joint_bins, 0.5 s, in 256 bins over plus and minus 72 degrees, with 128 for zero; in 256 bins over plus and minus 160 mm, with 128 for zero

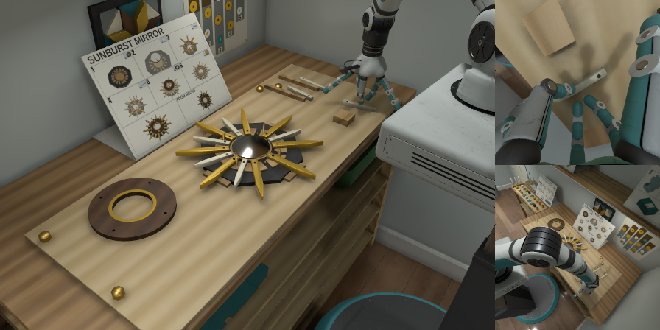R joints 38 52 100 0 28 35, 477 -322 51, 0 0 -100, 29 -96 0, 22, tips 0 -19 146, 113 -37 129, 11 16 147, -11 16 146, -113 -37 129. Torso joints 788. Base. Camera -102 817 743, 54 -57 -62, -72 -69 1

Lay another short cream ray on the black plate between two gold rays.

128 132 126 128 125 128 36 128 128 128 128 128 128 128 128 128 128 128 128 128 128 128 128 128 128 128
